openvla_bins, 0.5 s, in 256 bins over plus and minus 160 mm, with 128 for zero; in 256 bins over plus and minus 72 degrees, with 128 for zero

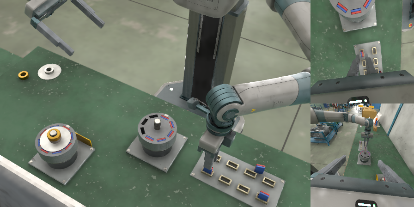R -202 -193 986, 74 66 10, -53 67 -51, 128. L 162 169 1000, 0 66 75, 53 -64 56, 21. Camera 936, 0 -66 -75

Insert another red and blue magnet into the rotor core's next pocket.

128 128 128 128 128 128 255 127 142 144 128 127 127 42
